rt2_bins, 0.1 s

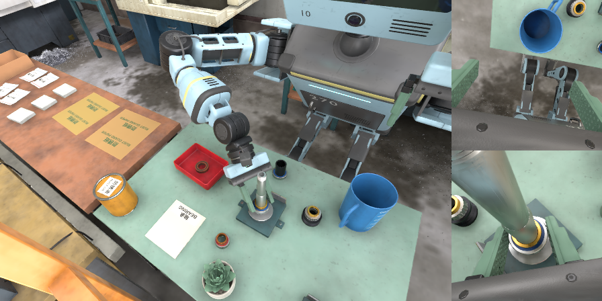R 547 -40 63, 34 63 -70, 88 -47 0, 45. L 383 199 306, 0 0 -100, 0 -100 0, 110. Base. Camera 823 114 625, -49 -45 -74, -59 80 -9

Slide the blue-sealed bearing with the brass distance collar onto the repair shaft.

0 128 128 128 128 128 128 173 128 128 128 128 128 128 0 128 128 128
